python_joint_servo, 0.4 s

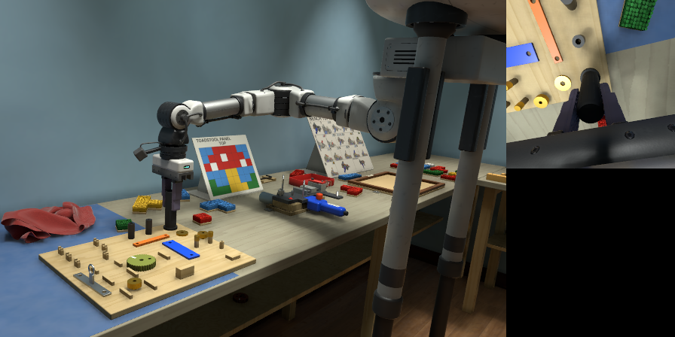R joints 4 93 -97 97 -88 82 -2, 623 366 78, 0 0 -100, 100 7 0, 28. Torso joints 612. Base. Camera -254 925 397, 71 -68 -20, -68 -73 7
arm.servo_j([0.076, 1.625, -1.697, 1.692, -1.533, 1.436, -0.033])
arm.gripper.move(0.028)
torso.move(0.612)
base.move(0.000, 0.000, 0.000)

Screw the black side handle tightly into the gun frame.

arm.servo_j([0.100, 1.688, -1.630, 1.716, -1.464, 1.494, -0.047])
arm.gripper.move(0.000)
